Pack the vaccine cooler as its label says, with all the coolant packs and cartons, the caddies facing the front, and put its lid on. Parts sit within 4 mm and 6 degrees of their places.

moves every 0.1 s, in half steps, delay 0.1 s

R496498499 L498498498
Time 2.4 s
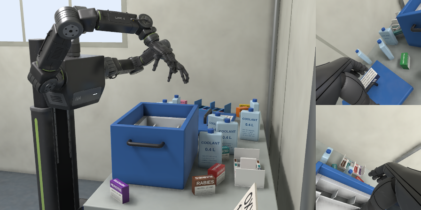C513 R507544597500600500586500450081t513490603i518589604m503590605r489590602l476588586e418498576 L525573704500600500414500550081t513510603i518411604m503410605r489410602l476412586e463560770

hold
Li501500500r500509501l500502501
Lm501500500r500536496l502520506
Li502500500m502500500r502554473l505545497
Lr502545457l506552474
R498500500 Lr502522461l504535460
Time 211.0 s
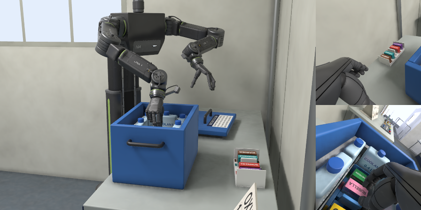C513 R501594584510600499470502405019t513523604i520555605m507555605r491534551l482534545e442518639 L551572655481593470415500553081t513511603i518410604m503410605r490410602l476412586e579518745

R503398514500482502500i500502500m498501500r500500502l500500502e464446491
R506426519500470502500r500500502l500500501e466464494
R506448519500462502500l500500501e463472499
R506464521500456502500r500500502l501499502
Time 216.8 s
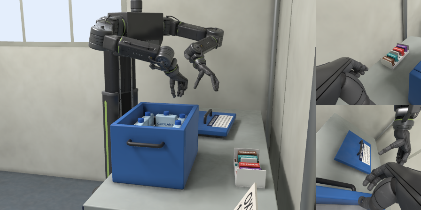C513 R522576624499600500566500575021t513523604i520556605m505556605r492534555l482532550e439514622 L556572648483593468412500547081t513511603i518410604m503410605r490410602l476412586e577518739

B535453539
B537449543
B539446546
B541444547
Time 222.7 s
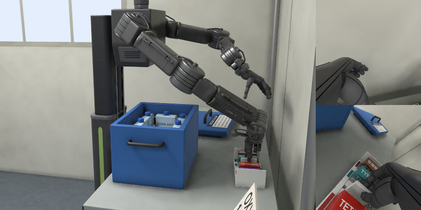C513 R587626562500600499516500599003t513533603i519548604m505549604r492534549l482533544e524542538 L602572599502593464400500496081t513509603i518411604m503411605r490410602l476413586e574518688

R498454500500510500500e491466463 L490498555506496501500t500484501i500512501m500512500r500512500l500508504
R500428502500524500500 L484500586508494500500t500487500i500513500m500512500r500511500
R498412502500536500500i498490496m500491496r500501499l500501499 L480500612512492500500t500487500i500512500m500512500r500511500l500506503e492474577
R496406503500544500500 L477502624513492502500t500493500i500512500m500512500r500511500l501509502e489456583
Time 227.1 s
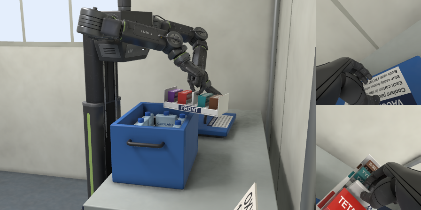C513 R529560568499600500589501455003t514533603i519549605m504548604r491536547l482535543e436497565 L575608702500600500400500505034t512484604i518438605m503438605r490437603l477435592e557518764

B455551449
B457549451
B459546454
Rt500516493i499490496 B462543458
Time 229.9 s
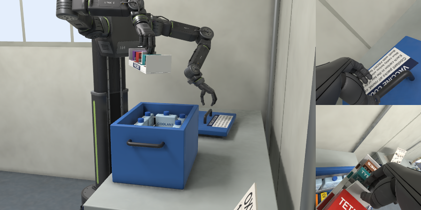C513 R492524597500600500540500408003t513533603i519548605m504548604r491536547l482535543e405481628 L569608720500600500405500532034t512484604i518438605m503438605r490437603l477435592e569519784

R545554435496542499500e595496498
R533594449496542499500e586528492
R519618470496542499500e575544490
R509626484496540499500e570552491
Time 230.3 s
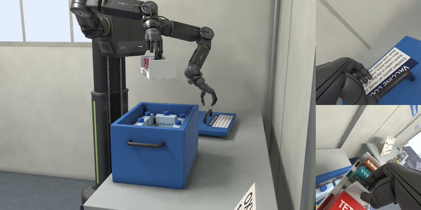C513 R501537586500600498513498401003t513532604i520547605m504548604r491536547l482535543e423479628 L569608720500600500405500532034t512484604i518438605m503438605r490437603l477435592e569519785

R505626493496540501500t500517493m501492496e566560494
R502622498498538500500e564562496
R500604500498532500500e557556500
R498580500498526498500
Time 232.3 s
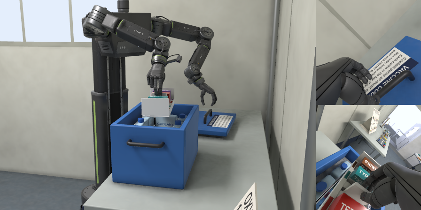C513 R501567584498600497476497403003t513532604i520547605m505548604r491536547l482535543e439495628 L569608720500600500405500532034t512484604i518438605m503438605r490437603l477435592e569518785

R494552503501518494500
R491570504498508488500
R489584504495502483500e497546496
R491588504494500479500e494546499 Le500502500
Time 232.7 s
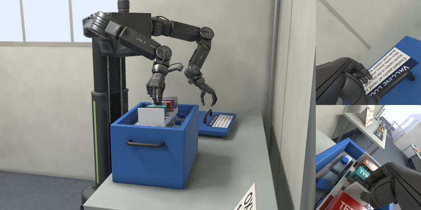C513 R501579584504600497469498405003t513532604i520547605m505548604r491536547l482535543e440502628 L569608720500600500405500532034t512484604i518438605m503438605r490437603l477435592e569518785

R493578503497500482500e500544500
R494562503
R491538504
R487520507
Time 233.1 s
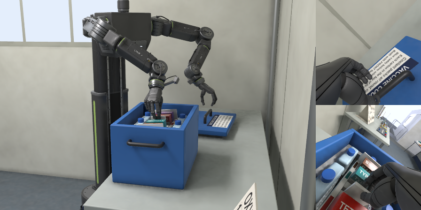C513 R500591584511599496468500405003t513532604i520547605m505548604r491536547l482535543e440507628 L569608720500600500405500532034t512484604i518438605m503438605r490437603l477435592e569519785

R487510507e491520498
R489512504501500504500e498528500
R496516501502500512500e522530508
R502522500504500520500t504518492m500491495
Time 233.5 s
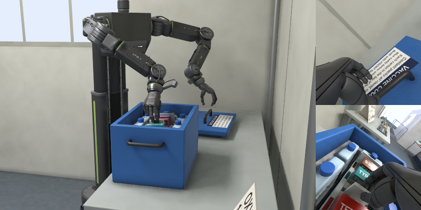C513 R499594585510599496468499405003t513532604i520547605m505548604r491536547l482535543e439511628 L569608720500600500405500532034t512484604i518438605m503438605r490437603l477435592e569519785

R506524501504500520500
R504524501503500516500
R502516502
R498508502
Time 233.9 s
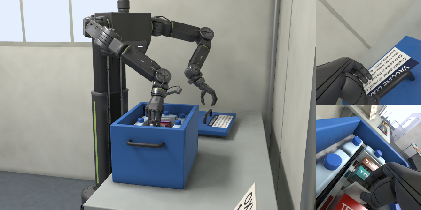C513 R500599585498600498469498405003t514532603i520547605m506548604r491536547l482535543e446516631 L569608720500600500405500532034t512484604i518438605m503438605r490437603l477435592e569519785

R504500501
R508500499
R510500498
hold
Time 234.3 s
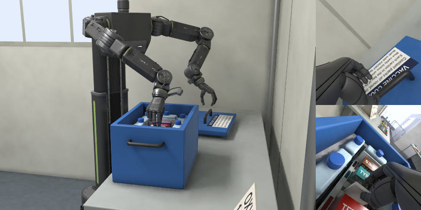C513 R501600584498600498469498405003t513532603i520547605m506548604r491536547l482535543e448517632 L568608720500600500405500532034t512484604i518438605m503438605r490437603l477435592e569519785

hold
hold
hold
Rt502513495i498493498m499494497 L500516498
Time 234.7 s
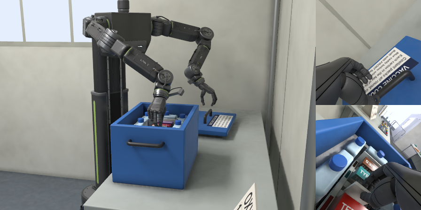C513 R501600584498600498469498405003t514532603i520547605m506548604r491536547l482535543e448518632 L569608720500600500405500532034t512484604i518438605m503438605r490437603l477435592e569519785

Rt501505498i499498499m500498499 L499536496
Rt500499500i500501500m500501500 L501556496
R498494500t500499500m500501500 L500562498r500501500l500501500e497530464
R498480500t500498500i500502500m500502500 L498558500t500495500i500502500m500501500
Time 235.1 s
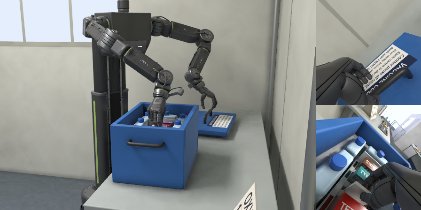C513 R501600584498600498469498405006t514530604i520549605m506549604r491536547l482535543e448518632 L569616720500600500405500532034t512484604i518438605m503438605r490437603l477436592e568523781

R498462500t500498500i500502500m500502500 L498548500t500498500m500502500r500503500
R496438501t500496500i500504500m500504500 L498528500t500496500i500505500m500505500r500506500l500504500
R496418503t500497500m500502500r500499501l500500501e487446486 L498512502t500496500
R496406503t500492500i500508500m500508500l501498502 Li500505500m500505500r500506500l500504500
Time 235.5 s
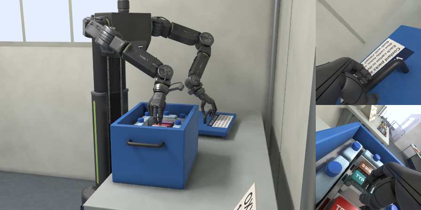C513 R501591584498600498469498405013t513527604i520552605m506553604r491536547l482535543e445511630 L569623719500600500405500532025t513480604i518442605m504442605r490442603l477439592e568526778

R498404502t499487501i500513501m500513501r500498505l500499504 Lt500497500i500505500m500505500r500506500l500505500
R498416500t499482501i500517501m499517501r500499503 L498500500t500497500i500505500m500505500r500506500l500505500
R498434500t499481501i500519500m499518501r500499503l500500502 Lt500497500i500505500m500505500r500506500l500505500
R498460500t500480500i500519499m499518500r500500504l500500503 Lt500496500i500505500m500505500r500506500l500506500
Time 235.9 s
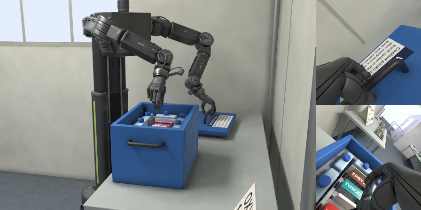C513 R501576584498600498469498405046t512510605i520569606m505569606r491534551l481534546e442502628 L569623719500600500405500532016t513476604i518447605m504447605r490449603l477444592e568526777

Rt501483500i500518499m500519500 Lt500496500i500505500m500505500r500506500l500506500
Rt500485498i499514498m500515499r500500504 Lt500496500i500505500m500505500l500506500
Rt500491498i499507499r500500502l501500501 Lt500496500i500505500m500505500r500501499l500506500
Rl501500501 Lt500496500i500505500m500505500l501500500
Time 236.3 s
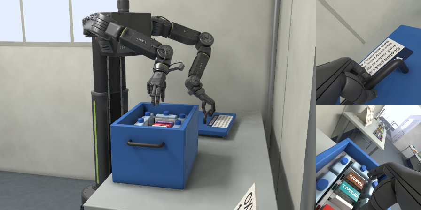C513 R502574584498600498469498405081t513492604i520587605m505588605r491534555l481533549e441501628 L569623719500600500405500532007t513472604i518452605m504453605r490453603l476450592e568526777

Ri500501500m500501500 Lt500499500i500505500r500501499l501501499
Lt501488496i499506497m500502498r500503499l501503499
Rl500499501 Lt502477490i499512494m500504497l500503499
Lt504469485i499516491m500506496r500504498
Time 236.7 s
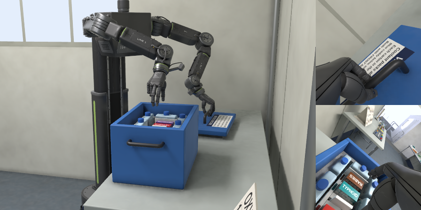C513 R502574584498600498469498405081t512489603i520589604m505590605r491534555l482533550e441501628 L569623719500600500405500532002t513471604i517456605m503456604r489453602l477451592e568526777

L498496500t504472486i499513493r501505498
L496494499t503473486i499514493m501506497l500503499
Lt504474487i501515493
L496492499500500500500
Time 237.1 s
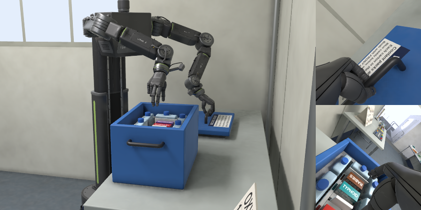C513 R502574584498600498469498405081t512489603i520589604m505590605r491534556l482532550e441501628 L569623719500600500405500532000t514467603i518455605m504458604r490455602l476452591e568527777

Lt502475488
hold
hold
R496506501t500511501i500495501m500494500
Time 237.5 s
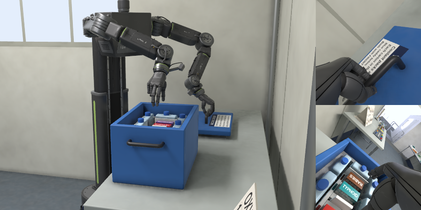C513 R502574584498600498469498405081t512489603i520589604m505590605r491534556l482532550e441501628 L569623719500600500405500533000t515467603i519455605m504458604r490455602l477452591e568527777

R496514501t500516501i500489501m500488500
R496520501t500516501i500488501m500487500 Lt500475487
R496522501t500513500i500488500m500488500
R496520501t500513500i500489500m500488500
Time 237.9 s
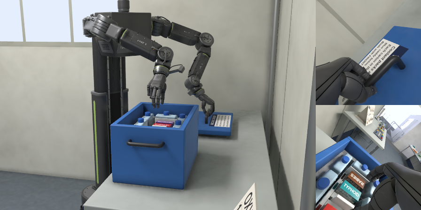C513 R502577584498600498469498405057t513506604i520576606m505576605r491534556l482532550e442503628 L569623719500600500405500533000t515467603i519455605m504458604r490455602l476452591e568527777

R494520501t500513500i500489500m500488500
R494520501t500513500i500489500m500488500
R496522501t500510500i500488500m500488500
R496522501t500502500i500489500m500489500
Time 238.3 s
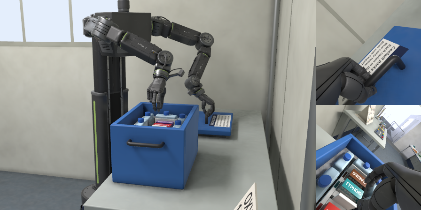C513 R501581584498600498469498405028t512521604i520562606m505562605r491534556l482532550e443506629 L569623719500600500405500533000t514467603i519455605m504458604r490455602l476452591e568527777

R496522503t500502500i500494500m500495500
R496520503t500499500i500498500m500499500
R496520501t501507499i500497499m500498499r500500499l501500499 Lt500475487i497516492m500504498l501502500
R496520501t500501500i500498500m500498500r501500500l501500500
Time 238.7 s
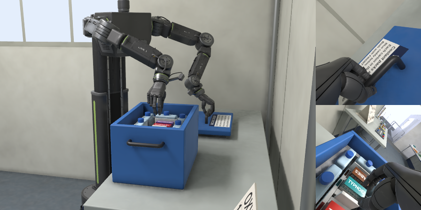C513 R501585584498600498469498405021t513523604i520556606m505556605r491534555l482532550e443508629 L569623719500600500405500533000t514467603i519455605m504458604r490455602l477452591e568527777

R496522501t500504499i500496499m500498499e511514506
R496520501t501509497i499494498m500495498r500500498l500501498e511512506
R496520501t500499500i500501500m500500501r499500500l500501500e513514506
R494520501m500501501e511512506
